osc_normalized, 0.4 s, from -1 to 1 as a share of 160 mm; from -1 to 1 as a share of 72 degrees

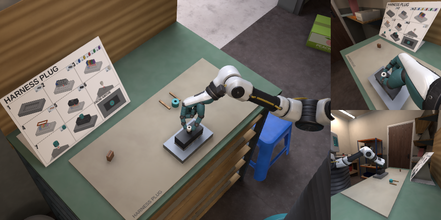R 584 -236 119, 10 62 -78, 99 -17 -1, 5, tips 15 32 124, 16 59 125, 7 45 63, -10 41 57, -22 41 51. Base. Camera 607 535 1247, 5 -59 -80, -100 -9 1

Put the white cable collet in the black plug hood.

[-0.012, -0.041, 0.002, 0.000, 0.000, 0.000, 1.00, 0.000, 0.000, 0.000, 0.000, 0.000, 0.000, 0.000, 0.000, 0.000, 0.003, 0.006, -0.007, -0.003, 0.008, -0.006, 0.000, 0.000, 0.000]
